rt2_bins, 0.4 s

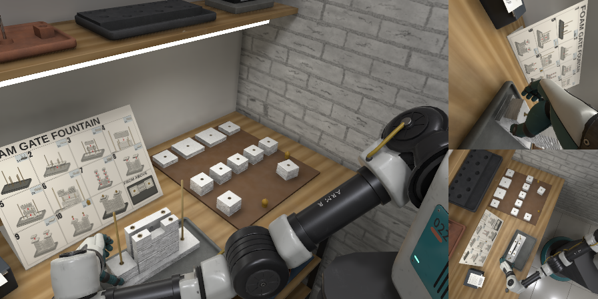R 562 -275 875, -44 -34 -83, 62 -78 -1, 68, tips 15 5 125, 21 88 126, 4 88 125, -13 89 121, -27 90 109. Base. Camera 379 262 1575, -9 -82 -56, -100 7 6

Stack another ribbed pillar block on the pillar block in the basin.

0 152 83 170 144 117 125 77 128 126 128 128 127 128 128 127 128 128 128 128 128 128 128 128 128 128
